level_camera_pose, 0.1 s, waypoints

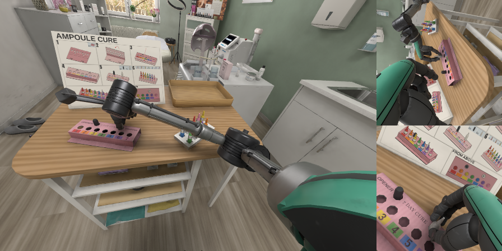R -206 327 358, -22 97 8, -22 -13 97, 9, tips 15 34 124, 24 58 125, 6 59 126, -10 43 56, -22 41 51. L -485 191 133, -11 78 62, -98 1 -18, 61, tips 15 5 124, 15 -99 126, 6 -44 74, -10 -40 66, -21 -39 60. Base. Head -30 28. Camera 1199, 8 65 76, 99 -12 0
R449582339478597508478487597009t500500500i500500500m500500500r500500500l500500500 L379548283489578562402501482061t500500500i500500500m500500500r500500500l500500500 B500500500 E500500

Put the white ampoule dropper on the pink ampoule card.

R449582339478597508478487597016t500496500i500504500m500504500 Lt500501500m500501498l500499499 E505499
